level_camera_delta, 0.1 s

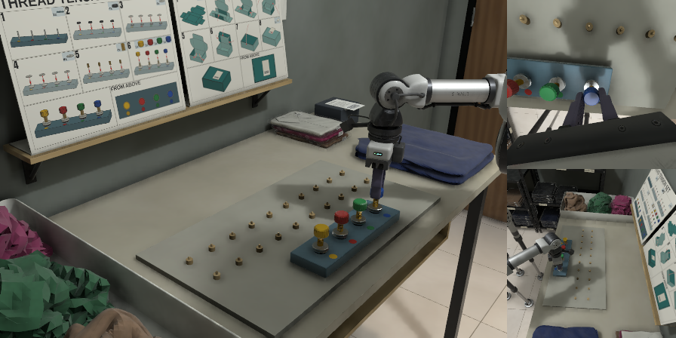R 274 505 1036, 0 100 1, 38 -1 93, 27. Base. Camera 597, 0 40 92, 100 0 0

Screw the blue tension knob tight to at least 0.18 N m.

R500500500500537500492
